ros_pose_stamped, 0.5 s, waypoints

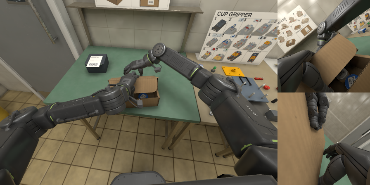R 611 -7 912, 2 26 -97, 7 96 26, 70, tips 13 -2 104, 20 81 105, 3 81 105, -10 81 102, -23 81 90. L 488 -13 963, 41 -21 -89, -85 25 -46, 81, tips 9 11 103, 17 -93 103, 3 -91 105, -10 -90 102, -23 -87 86. Base. Camera 130 -5 1359, 63 -5 -77, -7 -100 0
right_pose: {position: {x: 0.6108, y: -0.0073, z: 0.9121}, orientation: {x: 0.034, y: 0.991, z: 0.130, w: 0.004}}
right_gripper: {position: 0.0700}
right_thumb: {thumb_x: 0.0129, thumb_y: -0.0016, thumb_z: 0.1042}
right_index: {index_x: 0.0198, index_y: 0.0812, index_z: 0.1051}
right_middle: {middle_x: 0.0031, middle_y: 0.0809, middle_z: 0.1053}
right_ring: {ring_x: -0.0105, ring_y: 0.0807, ring_z: 0.1024}
right_little: {little_x: -0.0233, little_y: 0.0807, little_z: 0.0895}
left_pose: {position: {x: 0.4882, y: -0.0134, z: 0.9633}, orientation: {x: -0.575, y: 0.783, z: -0.211, w: 0.108}}
left_gripper: {position: 0.0806}
left_thumb: {thumb_x: 0.0088, thumb_y: 0.0109, thumb_z: 0.1027}
left_index: {index_x: 0.0174, index_y: -0.0927, index_z: 0.1028}
left_middle: {middle_x: 0.0030, middle_y: -0.0912, middle_z: 0.1048}
left_ring: {ring_x: -0.0103, ring_y: -0.0900, ring_z: 0.1023}
left_little: {little_x: -0.0231, little_y: -0.0874, little_z: 0.0860}
base: {forward: 0.0000, left: 0.0000, turn_left: 0.000}

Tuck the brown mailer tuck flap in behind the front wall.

right_pose: {position: {x: 0.6101, y: -0.0079, z: 0.9122}, orientation: {x: 0.035, y: 0.991, z: 0.130, w: 0.004}}
right_gripper: {position: 0.0694}
right_thumb: {thumb_x: 0.0182, thumb_y: -0.0009, thumb_z: 0.1045}
right_index: {index_x: 0.0181, index_y: 0.0815, index_z: 0.1051}
right_middle: {middle_x: 0.0030, middle_y: 0.0810, middle_z: 0.1052}
right_ring: {ring_x: -0.0104, ring_y: 0.0806, ring_z: 0.1023}
right_little: {little_x: -0.0235, little_y: 0.0819, little_z: 0.0889}
left_pose: {position: {x: 0.5004, y: -0.0095, z: 0.9581}, orientation: {x: -0.596, y: 0.774, z: -0.166, w: 0.133}}
left_gripper: {position: 0.0688}
left_thumb: {thumb_x: 0.0120, thumb_y: 0.0011, thumb_z: 0.1055}
left_index: {index_x: 0.0173, index_y: -0.0831, index_z: 0.1060}
left_middle: {middle_x: 0.0029, middle_y: -0.0870, middle_z: 0.1056}
left_ring: {ring_x: -0.0104, ring_y: -0.0898, ring_z: 0.1024}
left_little: {little_x: -0.0231, little_y: -0.0869, little_z: 0.0864}
base: {forward: 0.0001, left: 0.0000, turn_left: 0.000}
